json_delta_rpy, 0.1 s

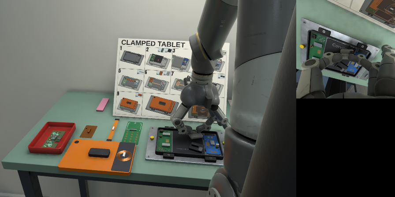R 453 -159 37, 0 0 -100, -15 -99 -1, 14, tips 0 -21 158, 30 110 168, 0 16 160, -30 110 168. Base. Camera -76 219 476, 82 -33 -46, -37 -93 2

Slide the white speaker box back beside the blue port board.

{"arm": {"position": {"x": -1.4, "y": -5.6, "z": 5.1}, "rotation": {"roll": 0.0, "pitch": 0.0, "yaw": -2.0}, "grip": 0.00, "index": {"index_x": 0.0, "index_y": -2.4, "index_z": 1.6}, "ring": {"ring_x": 0.0, "ring_y": -2.4, "ring_z": 1.7}}}
